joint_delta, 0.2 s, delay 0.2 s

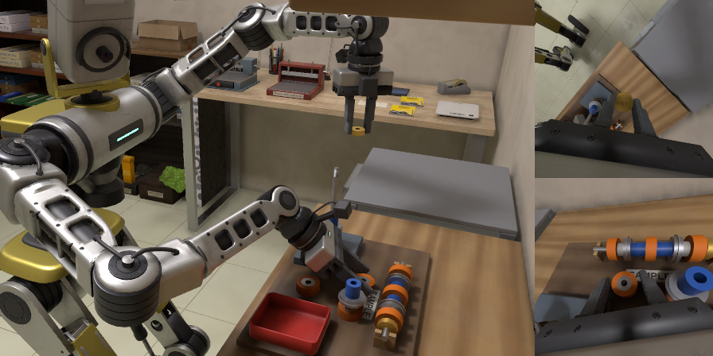R joints 73 26 -79 95 -149 67 63, 601 -42 31, 75 16 -64, 21 -98 0, 54. L joints 131 20 -129 58 -47 94 142, 537 198 234, 0 0 -100, 90 44 0, 29. Torso joints 336. Base. Camera 648 -786 554, -27 87 -41, 95 31 2

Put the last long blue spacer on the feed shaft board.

R506504505511508511499501 L500500500500500500500471 B500500500
